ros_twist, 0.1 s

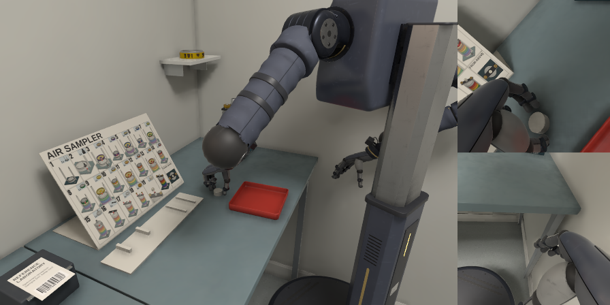R 150 -201 -13, -7 37 -93, 100 -3 -8, 96, tips 15 -12 123, 21 106 124, 4 106 125, -13 107 122, -28 104 102. L 368 284 21, 0 0 -100, -98 -21 0, 43, tips 15 -18 124, 23 -76 125, 7 -76 125, -10 -41 66, -21 -39 59. Camera -404 827 572, 73 -56 -40, -61 -79 -1

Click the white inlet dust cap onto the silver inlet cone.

right_twist: {linear: {x: 0.000, y: 0.000, z: 0.000}, angular: {x: 0.00, y: 0.00, z: 0.00}}
right_gripper: {position: 0.096}
right_thumb: {thumb_x: 0.000, thumb_y: 0.000, thumb_z: 0.000}
right_index: {index_x: 0.000, index_y: 0.000, index_z: 0.000}
right_middle: {middle_x: 0.000, middle_y: 0.000, middle_z: 0.000}
right_ring: {ring_x: 0.000, ring_y: 0.000, ring_z: 0.000}
right_little: {little_x: 0.000, little_y: 0.000, little_z: 0.000}
left_twist: {linear: {x: 0.000, y: 0.000, z: 0.000}, angular: {x: 0.00, y: 0.00, z: 0.00}}
left_gripper: {position: 0.043}
left_thumb: {thumb_x: 0.000, thumb_y: 0.000, thumb_z: 0.000}
left_index: {index_x: 0.000, index_y: 0.000, index_z: 0.000}
left_middle: {middle_x: 0.000, middle_y: 0.000, middle_z: 0.000}
left_ring: {ring_x: 0.000, ring_y: 0.000, ring_z: 0.000}
left_little: {little_x: 0.000, little_y: 0.000, little_z: 0.000}
